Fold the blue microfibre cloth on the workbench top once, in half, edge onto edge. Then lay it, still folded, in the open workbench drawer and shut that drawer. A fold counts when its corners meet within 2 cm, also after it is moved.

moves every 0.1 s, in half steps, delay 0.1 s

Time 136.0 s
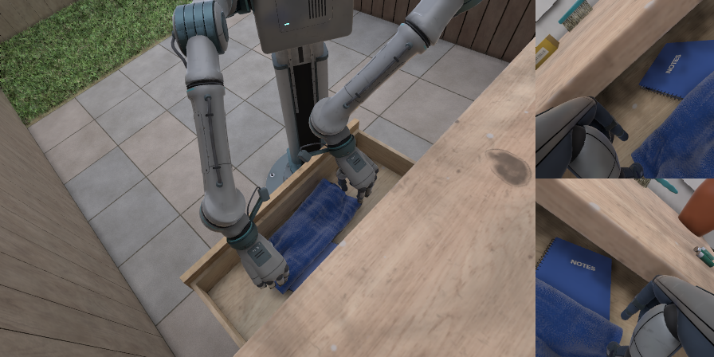C556 R474678304500600506562505422016t515523622i515572623m506536587r491531578l482532570e452578388 L520680352495600505433493574016t515477622i515427623m507464587r491469578l482468570e571582401

R511510502
L500502500
hold
hold
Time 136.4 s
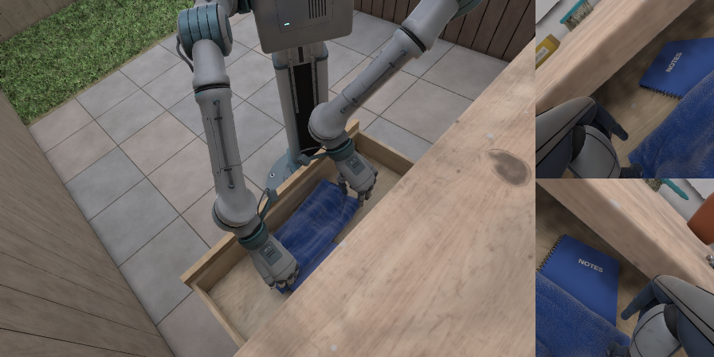C556 R477680304497600503565504424016t515523622i515572623m506536587r491531578l482532570e453580387 L520682351497600504432495573017t515477622i515427623m507464587r491469578l482468570e569584401

R502508499500498500500 L502508499
R504516499 L503516497500498500500
R503528497503496501500 L503526497
R505534496503494501500 L503534497500498500500
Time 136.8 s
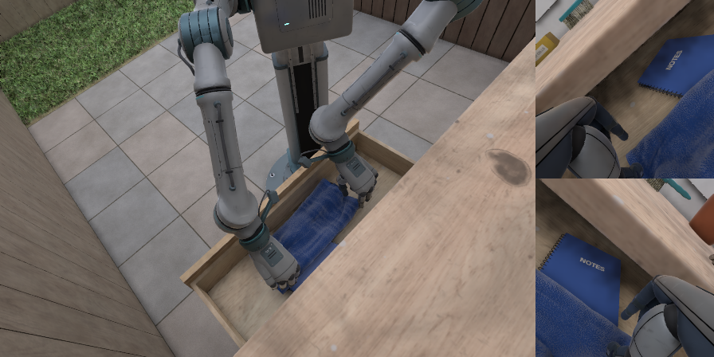C556 R477682304497600503566504425016t515523622i515572623m506536587r491531578l482532570e453581387 L521684351496600504432495573017t515477622i515427623m507464587r491469578l482468570e569585400

R504532499 L501532497
R502524499 L502524499
R500514500 L500514500
R500510500 L500510500
